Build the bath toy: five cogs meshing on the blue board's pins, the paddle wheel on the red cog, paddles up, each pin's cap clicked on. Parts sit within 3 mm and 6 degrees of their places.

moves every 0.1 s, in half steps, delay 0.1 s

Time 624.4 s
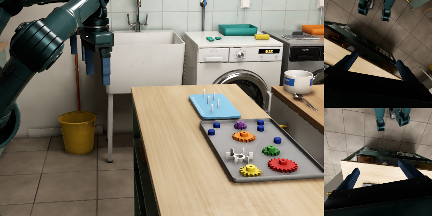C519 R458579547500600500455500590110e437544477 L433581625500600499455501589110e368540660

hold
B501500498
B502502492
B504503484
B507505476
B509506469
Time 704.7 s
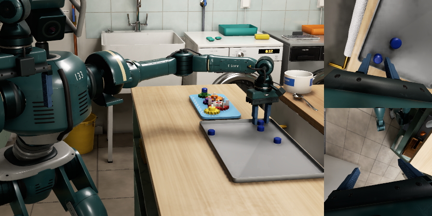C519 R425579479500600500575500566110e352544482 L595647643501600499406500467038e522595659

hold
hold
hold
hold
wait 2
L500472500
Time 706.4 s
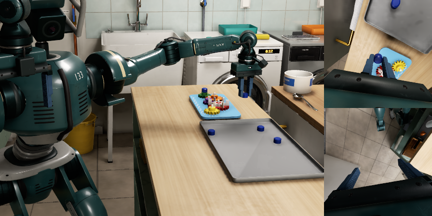C519 R425579480500600500575500566110e352544482 L581627671501600499405501467024e505585674

L454498587
L454500587e462494524
L455502589e466500519
L457506587e469500517
L457510584e472500514
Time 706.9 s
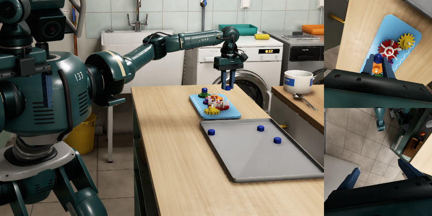C519 R425579479500600500575500566110e352544482 L568628695501600499405501467024e494584680

L462518570e477506511
L473524552
L484526530
L493522513
L500512503
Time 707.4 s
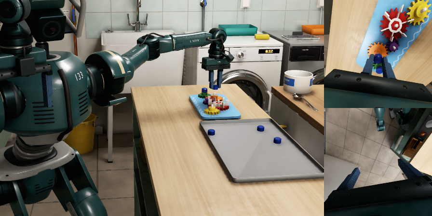C519 R425579480500600500575500566110e352544482 L560634709501600499405501467024e490585682

hold
hold
L500500500
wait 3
L500502500
L500506500
L501508499
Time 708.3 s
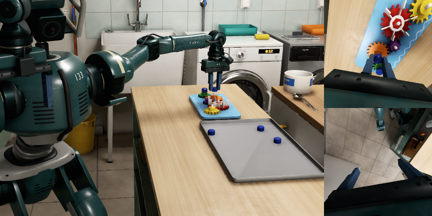C519 R425579480500600500575500566110e352544482 L560636709501600499406501467024e491586682

L500510500
L500510500
L500510500
L500512500
L500512500
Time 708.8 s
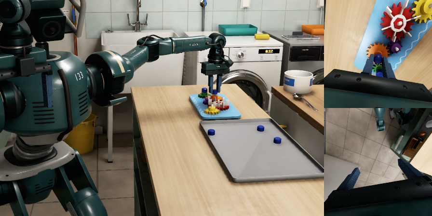C519 R425579479500600500575500566110e352544482 L560639709501600499406501467024e490587682

L500510500
L500510500
L500514500
L500516500
hold
